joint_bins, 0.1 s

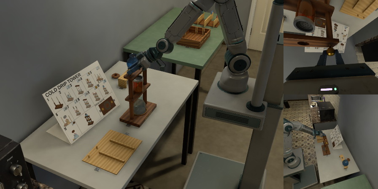R joints -22 15 10 126 46 -17 -38, 552 254 335, 74 25 -63, -31 95 1, 27. Torso joints 597. Base. Camera -68 1550 1167, 33 -76 -56, -92 -39 -1

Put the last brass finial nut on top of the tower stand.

129 129 129 128 126 127 130 50 128 128 128 128
